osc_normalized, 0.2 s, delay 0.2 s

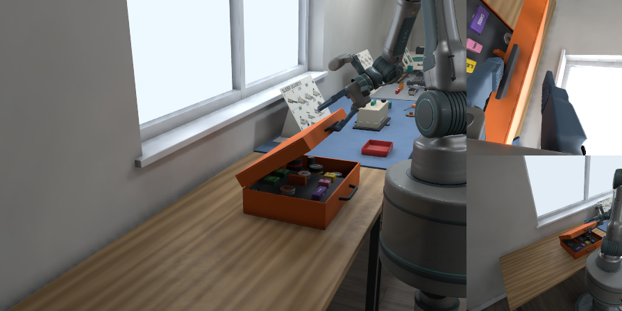R 427 -81 323, 59 65 -48, 57 8 82, 68. Base. Camera -247 1276 685, 58 -75 -32, -80 -60 -3

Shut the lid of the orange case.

[-0.113, -0.017, -0.251, 0.065, 0.003, 0.101, -0.50, 0.000, 0.000, 0.000]
